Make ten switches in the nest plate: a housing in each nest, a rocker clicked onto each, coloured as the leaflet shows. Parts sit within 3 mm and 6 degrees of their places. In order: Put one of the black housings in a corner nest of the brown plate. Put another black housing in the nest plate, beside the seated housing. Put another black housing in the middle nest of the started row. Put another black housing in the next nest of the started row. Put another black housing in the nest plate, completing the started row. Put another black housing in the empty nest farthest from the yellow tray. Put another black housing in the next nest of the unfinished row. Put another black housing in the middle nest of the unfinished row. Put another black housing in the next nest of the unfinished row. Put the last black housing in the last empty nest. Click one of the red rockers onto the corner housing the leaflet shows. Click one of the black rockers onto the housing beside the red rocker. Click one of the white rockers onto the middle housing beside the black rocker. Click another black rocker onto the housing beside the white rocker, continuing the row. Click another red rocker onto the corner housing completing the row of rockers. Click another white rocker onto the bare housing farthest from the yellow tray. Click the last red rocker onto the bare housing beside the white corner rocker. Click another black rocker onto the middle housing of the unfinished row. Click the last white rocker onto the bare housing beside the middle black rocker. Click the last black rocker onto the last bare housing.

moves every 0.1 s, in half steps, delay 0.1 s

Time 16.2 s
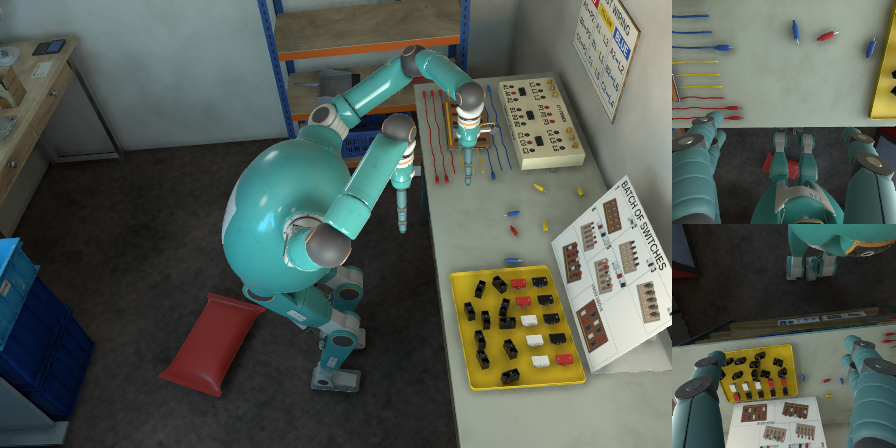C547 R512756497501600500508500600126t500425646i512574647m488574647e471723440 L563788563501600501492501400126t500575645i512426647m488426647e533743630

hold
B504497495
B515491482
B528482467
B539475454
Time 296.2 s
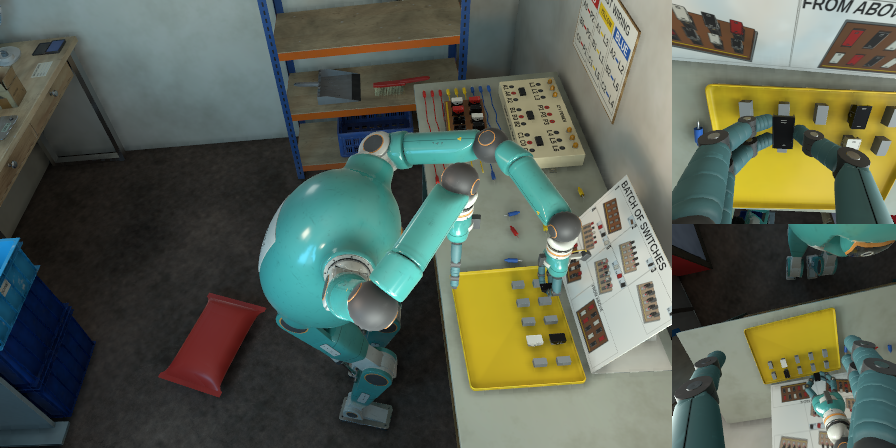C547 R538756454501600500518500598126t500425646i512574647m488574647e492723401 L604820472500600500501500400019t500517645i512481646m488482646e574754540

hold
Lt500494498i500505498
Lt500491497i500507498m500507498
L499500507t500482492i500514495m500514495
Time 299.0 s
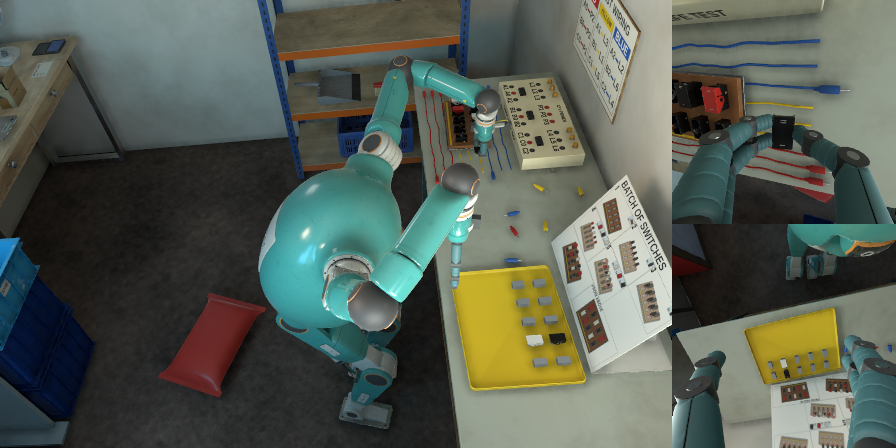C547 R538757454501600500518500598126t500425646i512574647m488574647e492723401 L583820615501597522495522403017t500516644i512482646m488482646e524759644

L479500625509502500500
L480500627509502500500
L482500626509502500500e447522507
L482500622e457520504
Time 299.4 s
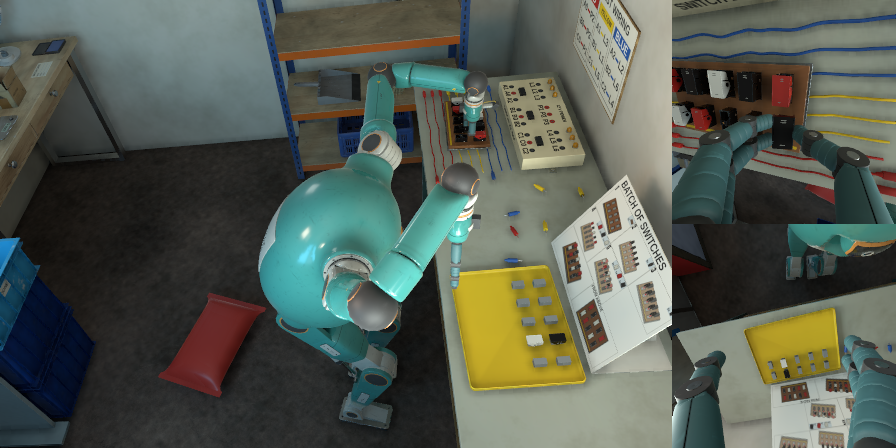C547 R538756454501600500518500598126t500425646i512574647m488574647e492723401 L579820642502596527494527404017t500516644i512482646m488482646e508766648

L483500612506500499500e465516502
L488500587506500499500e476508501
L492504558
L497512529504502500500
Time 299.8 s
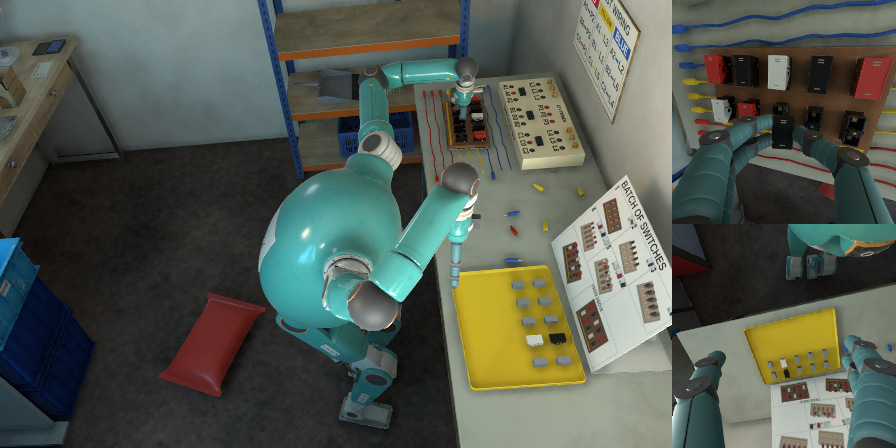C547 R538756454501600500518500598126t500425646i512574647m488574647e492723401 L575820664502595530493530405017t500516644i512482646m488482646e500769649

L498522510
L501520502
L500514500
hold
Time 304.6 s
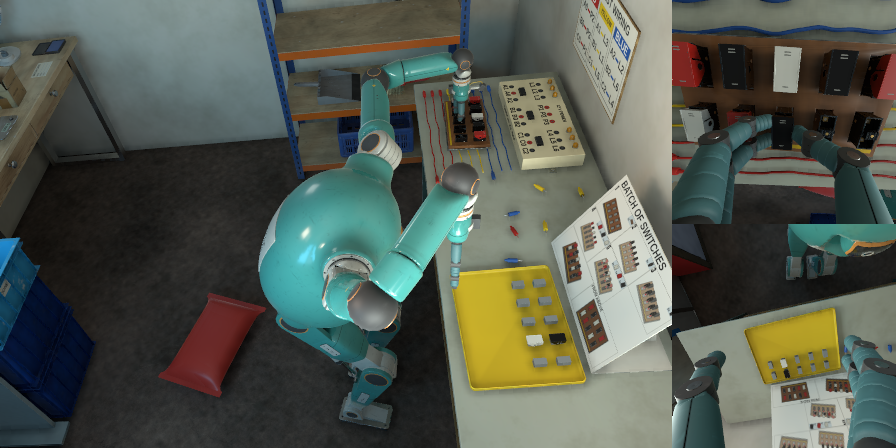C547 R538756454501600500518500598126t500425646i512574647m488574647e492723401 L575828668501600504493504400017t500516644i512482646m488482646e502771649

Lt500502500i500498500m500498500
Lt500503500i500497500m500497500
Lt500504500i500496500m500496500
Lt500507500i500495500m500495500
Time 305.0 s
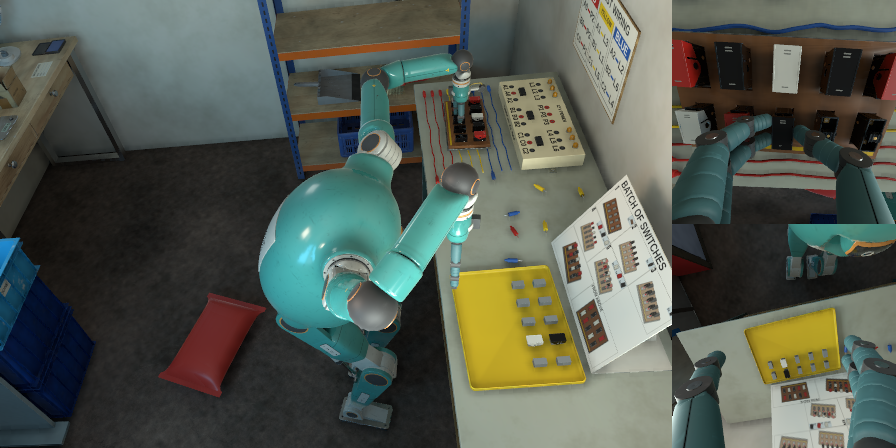C547 R538756454501600500518500598126t500425646i512574647m488574647e492723401 L575829668501600504493504400022t500518644i512479646m488479646e502771649

Lt500506501i500497500
Lt500505501i500497500
L500492500t500503501
L502482499
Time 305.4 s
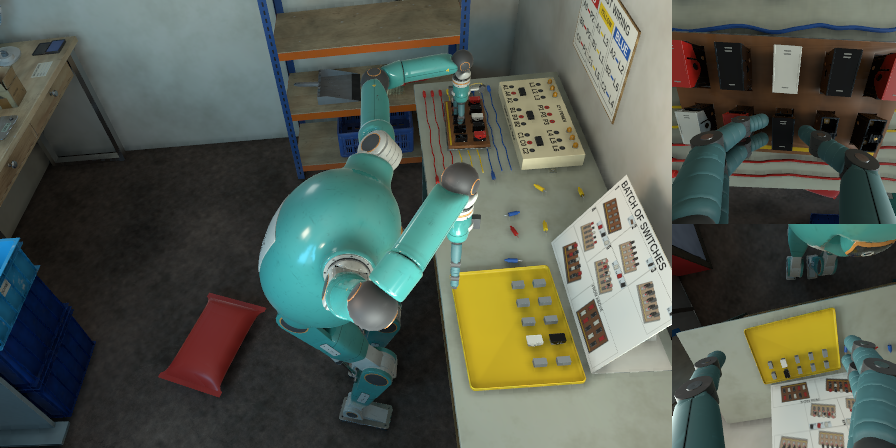C547 R538756454501600500518500598126t500425646i512574647m488574647e492723401 L575829668501600504493504400033t500525645i512475646m488475646e502771649

L500464496
L501452488
L501460463
L505476435498500501500e500504500
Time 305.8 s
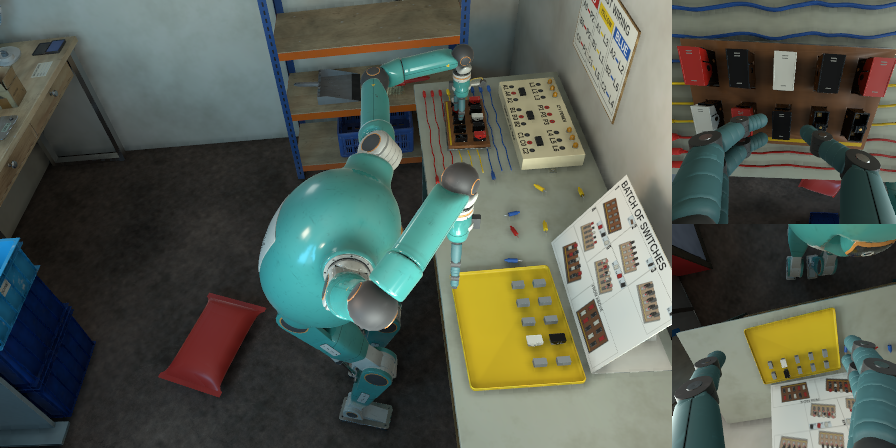C547 R538756454501600500518500598126t500425646i512574647m488574647e492723401 L575822667501600504494504400035t500526645i512474646m488475646e502770649

L508490406e500506500
L510498385498498501500e509502500
L509500374e520492499
L509500372e530492498
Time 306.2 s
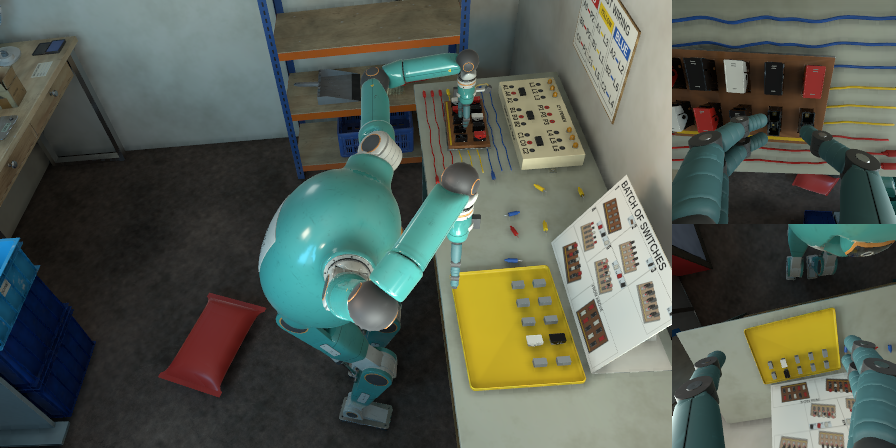C547 R538756454501600500518500598126t500425646i512574647m488574647e492723401 L577819648501600504494504400035t500526645i512474646m488475646e502770649

L509500369
L510500371496498502500
L510502371
L510502371
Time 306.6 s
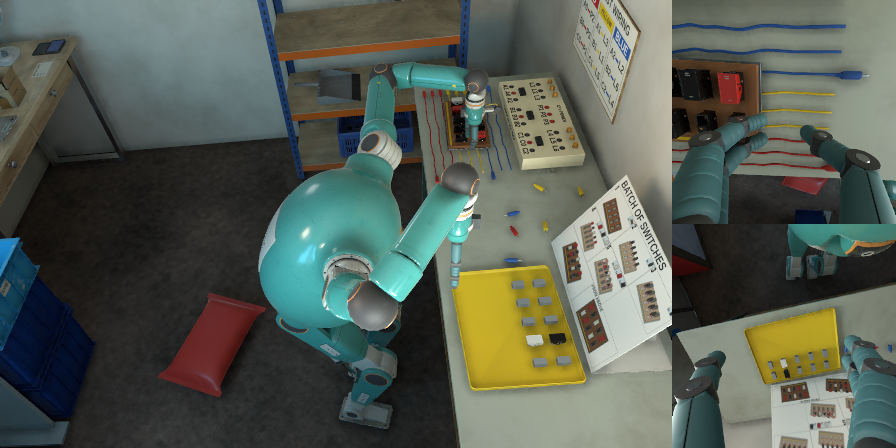C547 R538756454501600500518500598126t500425646i512574647m488574647e492723401 L579819620501600504495504400035t500526645i512474646m488475646e510766648

L509500369497498499500
L510498371
L510500371
L510502371496498502500e592452444
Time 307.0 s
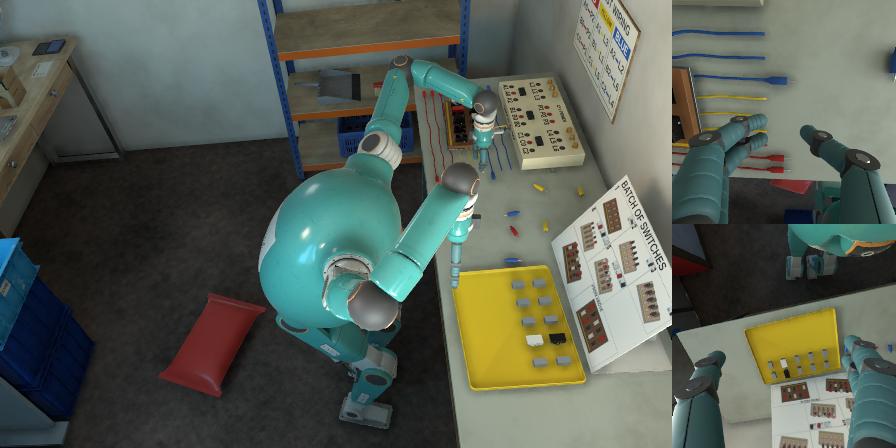C547 R538756454501600500518500598126t500425646i512574647m488574647e492723401 L581819592501600503496503400035t500526645i512474646m488475646e527757643

L510500371e591450433
L510498371e590450420
L508500370e585454411
L509500374497498499500e577462404
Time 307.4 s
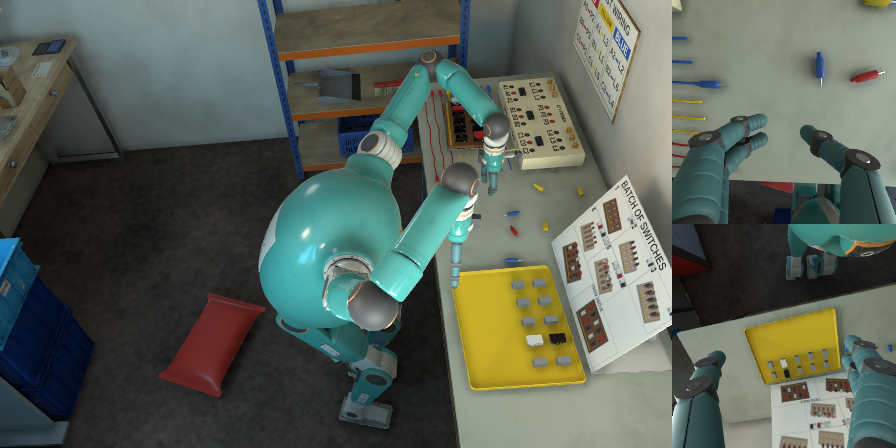C547 R538756454501600500518500598126t500425646i512574647m488574647e492723401 L583819561500600502497502400035t500526645i512474646m488474646e552744622

L510500387
L508500406
L505500439
L502500470497500499500
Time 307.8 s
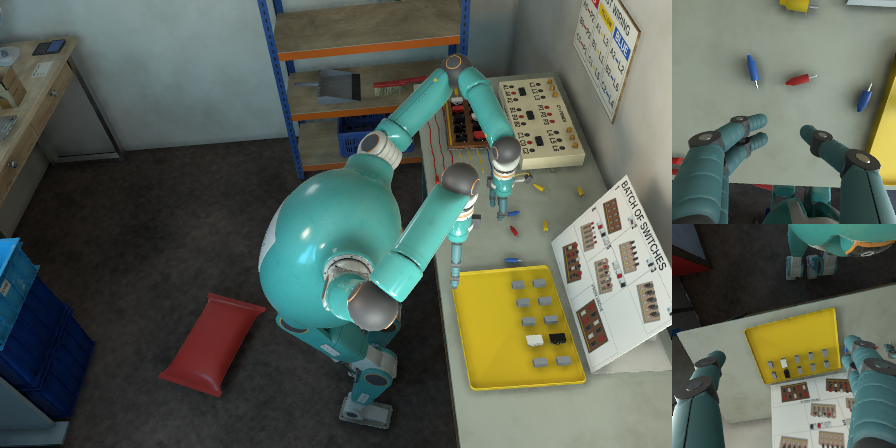C547 R538756454501600500518500598126t500425646i512574647m488574647e492723401 L585819539500600501498501400035t500527645i512474646m488475646e563740606

hold
L499500498
hold
hold
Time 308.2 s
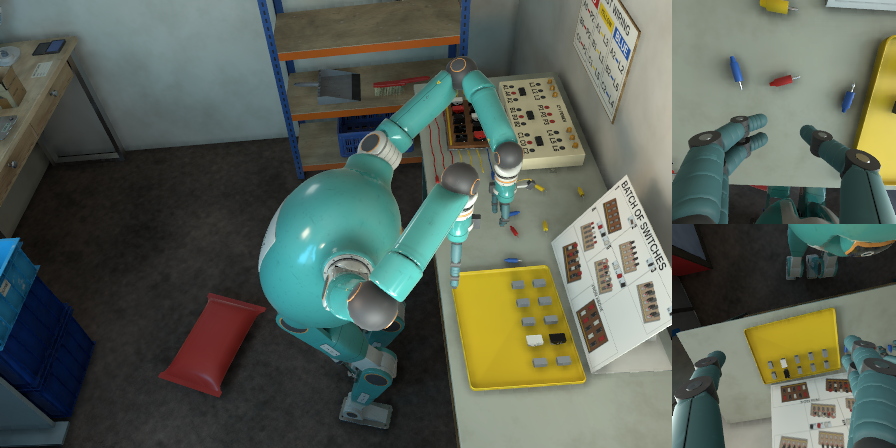C547 R538756454501600500518500598126t500425646i512574647m488574647e492723401 L585819536500600500498500400035t500527645i512474646m488475646e564740605

hold
B501495500
B502487500
B503479500
B505474500
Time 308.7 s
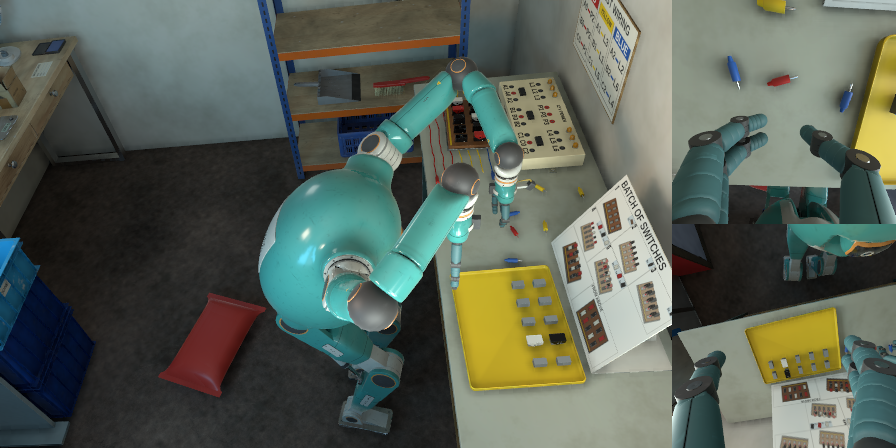C547 R538756452501600500518500598126t500425646i512574647m488574647e492723399 L585819535500600500498500400035t500526645i512474646m488474646e564740603

B505471501
B505470501
B504474500
B504480500
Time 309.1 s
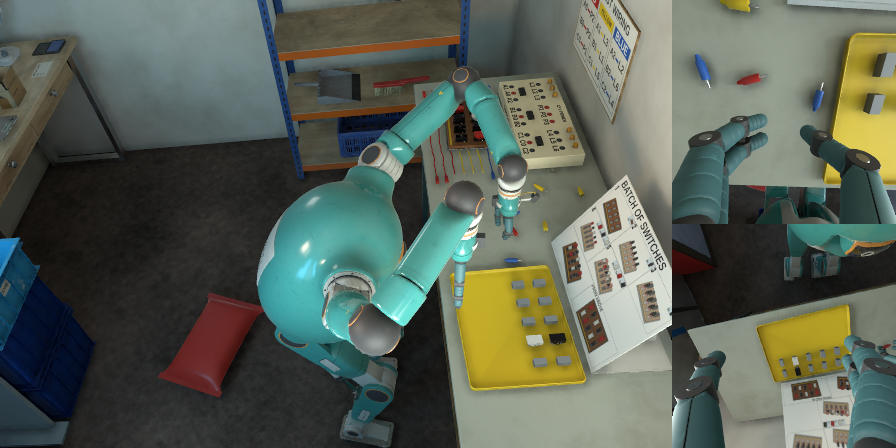C547 R538756440501600500518500598126t500425646i512574647m488574647e492723387 L585819522500600500498500400035t500527645i512474646m488475646e563740591

B502488500
hold
hold
hold
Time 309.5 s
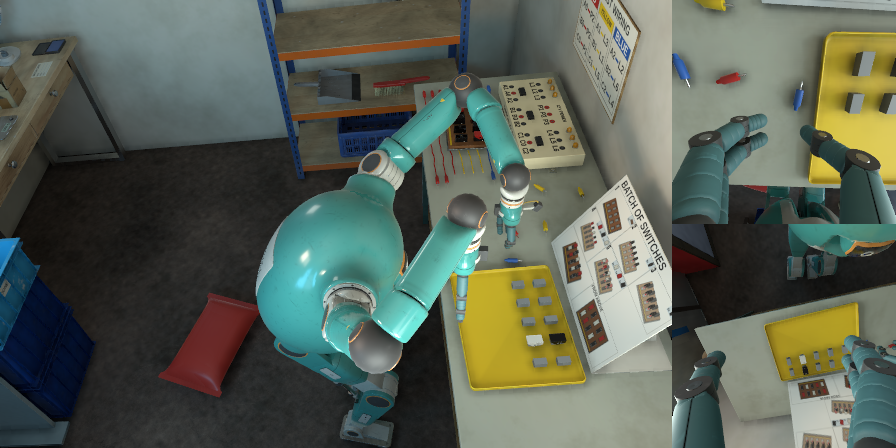C547 R538757433500600500518500598126t500425646i512574647m488574647e492723380 L585819516500600500498500400035t500527645i512474646m488475646e563740584

hold
hold
hold
hold
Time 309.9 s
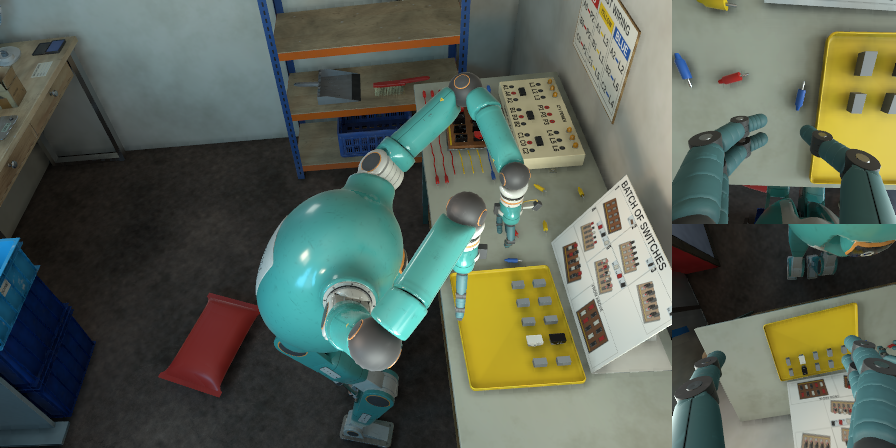C547 R538756434501600500518500598126t500425646i512574647m488574647e492723381 L585819516500600500498500400035t500527645i512474646m488475646e563740585

L501500493
L502500479
L502500447
L505500417
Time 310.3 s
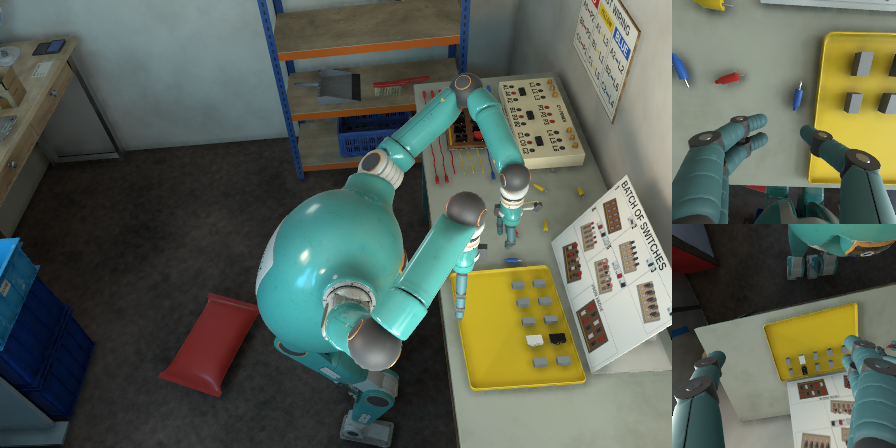C547 R538756434501600500518500598126t500425646i512574647m488574647e492723381 L585819514500600500498500400035t500527645i512474646m488475646e564740583

L507500391500498500500e535492397
L510500376e531494381
L509500368e525502373
L508500366e517510375
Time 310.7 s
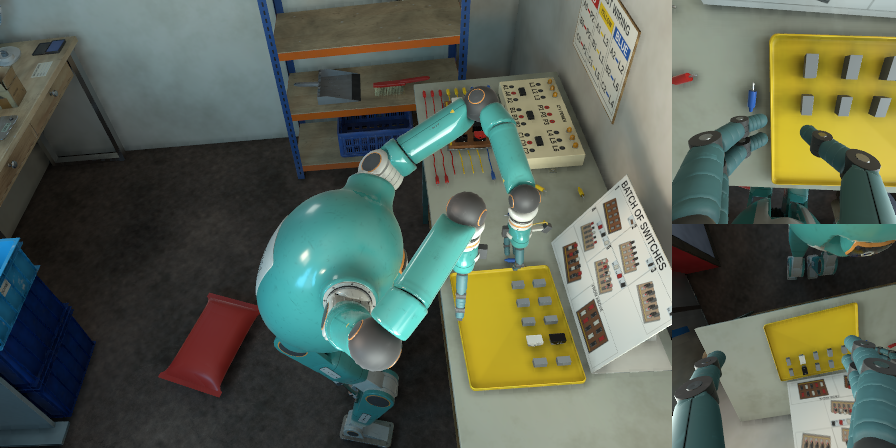C547 R538756434501600500518500598126t500425646i512574647m488574647e492723381 L586819493500600501499501400035t500527645i512474646m488474646e571739562

L509500368e508518375
L508500370497498499500e498522377
L508502375
L509502381
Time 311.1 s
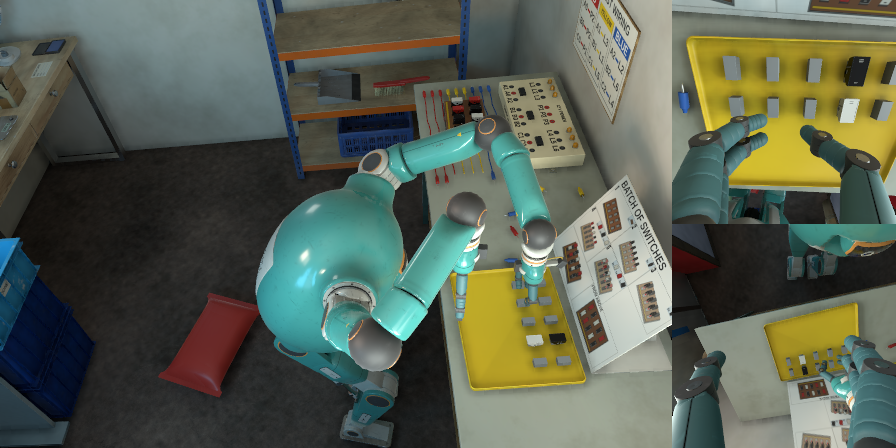C547 R538757434500600500518500598126t500425646i512574647m488574647e492723381 L588819464500600501499501400035t500527645i512474646m488474646e573743535

L506510407
L505518435
L503528467
L503534487500498500500
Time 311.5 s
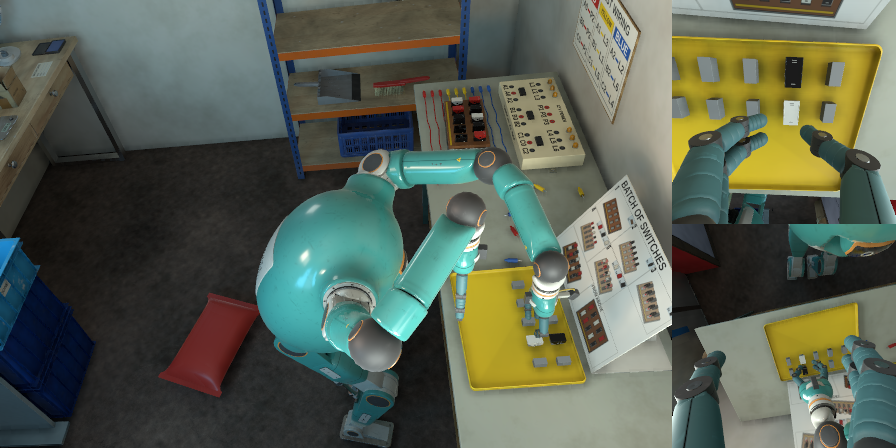C547 R538756433501600500518500598126t500425646i512574647m488574647e492723381 L589821444500600500500500400035t500527645i512474646m488474646e570750514

L502528499
L501516502
L501508502
hold
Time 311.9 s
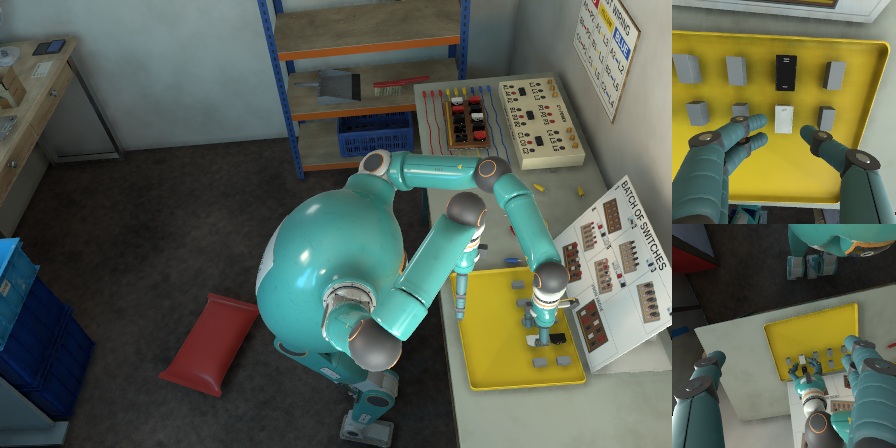C547 R538756434501600500518500598126t500425646i512574647m488574647e492723381 L590826442500600500501500400035t500527645i512474646m488474646e570754512

L500500500
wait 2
L500504500
L502512499
L502520499
